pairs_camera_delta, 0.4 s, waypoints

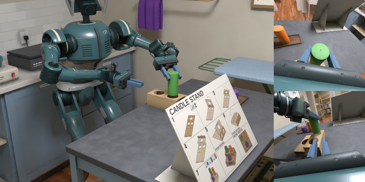R 16 -32 1687, 90 25 -35, -42 33 -85, 15. L 173 -65 1616, 36 76 -54, -91 17 -37, 49. Camera 1498, -3 -94 -35

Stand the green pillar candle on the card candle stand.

R: position x=+0 y=+0 z=+0 | L: position x=+1 y=+30 z=+10 rotation rx=-0.1 ry=+0.0 rz=+0.0 grip=-11
